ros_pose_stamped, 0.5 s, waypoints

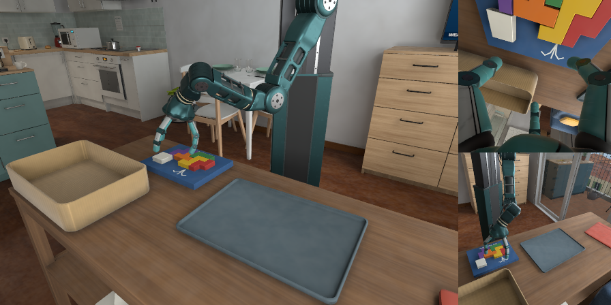R 329 -453 121, 17 -30 -94, 77 64 -7, 121, tips 0 -69 153, 59 34 153, -60 34 153. Base. Camera 1151 -173 475, -90 -10 -42, -10 99 -2
pose: {position: {x: 0.3295, y: -0.4529, z: 0.1206}, orientation: {x: 0.413, y: 0.894, z: -0.103, w: 0.141}}
gripper: {position: 0.1209}
thumb: {thumb_x: 0.0000, thumb_y: -0.0689, thumb_z: 0.1528}
index: {index_x: 0.0594, index_y: 0.0343, index_z: 0.1526}
middle: {middle_x: -0.0595, middle_y: 0.0344, middle_z: 0.1529}
base: {forward: 0.0000, left: 0.0000, turn_left: 0.000}

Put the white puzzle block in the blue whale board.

pose: {position: {x: 0.4361, y: -0.3893, z: 0.1349}, orientation: {x: 0.300, y: 0.937, z: -0.085, w: 0.157}}
gripper: {position: 0.1217}
thumb: {thumb_x: 0.0000, thumb_y: -0.0696, thumb_z: 0.1527}
index: {index_x: 0.0599, index_y: 0.0345, index_z: 0.1530}
middle: {middle_x: -0.0600, middle_y: 0.0345, middle_z: 0.1529}
